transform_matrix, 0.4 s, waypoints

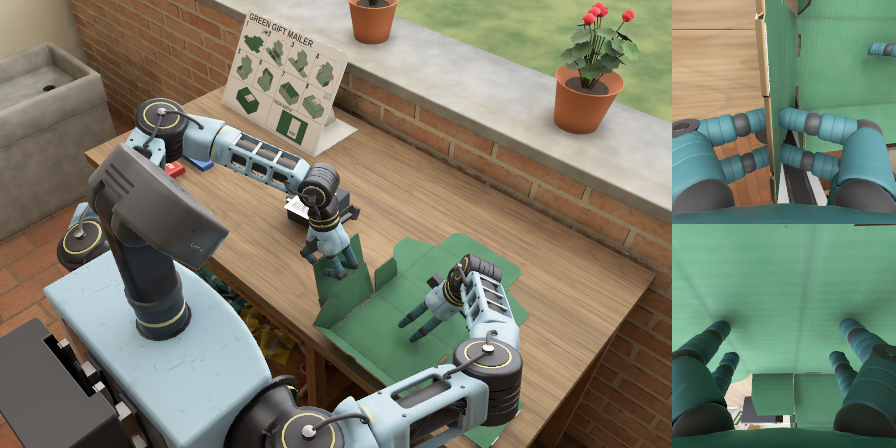R 569 -63 23, 0 42 -91, -100 1 0, 99, tips 17 -57 131, 19 58 130, -19 56 132, -19 -55 131. L 457 105 112, 0 -16 -99, -1 -99 16, 0, tips 19 2 105, 19 -12 106, -19 -12 105, -19 2 105. Base. Camera -128 -483 1045, 52 51 -69, 70 -71 0
right matrix: -0.009 -1.000 0.002 0.569 -0.905 0.009 0.425 -0.063 -0.425 0.003 -0.905 0.023; gripper: 0.099; thumb: 0.017 -0.057 0.131; index: 0.019 0.058 0.130; middle: -0.019 0.056 0.132; ring: -0.019 -0.055 0.131
left matrix: 1.000 -0.010 -0.001 0.457 -0.010 -0.987 -0.158 0.105 0.001 0.158 -0.987 0.112; gripper: 0.000; thumb: 0.019 0.002 0.105; index: 0.019 -0.012 0.106; middle: -0.019 -0.012 0.105; ring: -0.019 0.002 0.105
base: 0.000 0.000 0.000

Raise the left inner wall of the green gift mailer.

right matrix: -0.005 -1.000 0.000 0.566 -0.901 0.005 0.435 -0.062 -0.435 0.002 -0.901 0.007; gripper: 0.095; thumb: 0.019 -0.055 0.131; index: 0.019 0.054 0.131; middle: -0.019 0.055 0.132; ring: -0.019 -0.056 0.131
left matrix: 1.000 -0.008 -0.001 0.458 -0.008 -0.945 -0.327 0.145 0.002 0.327 -0.945 0.096; gripper: 0.003; thumb: 0.019 0.004 0.106; index: 0.019 -0.014 0.106; middle: -0.019 -0.014 0.105; ring: -0.019 0.004 0.106
